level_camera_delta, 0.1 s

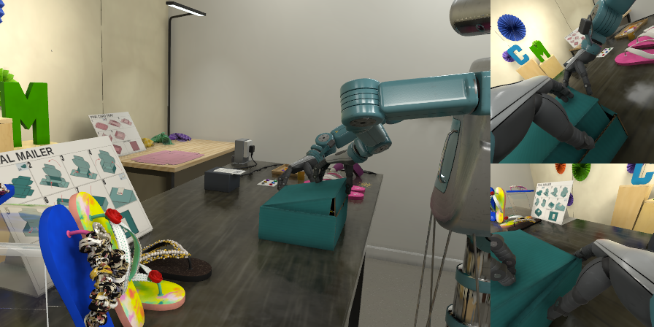R 196 352 1423, -1 74 -67, -100 0 2, 96, tips 16 -12 123, 22 105 124, 4 106 125. L 291 308 1330, -4 96 27, 78 20 -59, 87, tips 15 4 124, 21 -97 125, 4 -98 125. Base. Camera 1337, 1 19 98, 100 -4 0

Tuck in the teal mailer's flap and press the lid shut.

R501501499500499500500t500500501i500496501m500500500 L508506499491498484507t500503500i500496500m500495501 B500500500
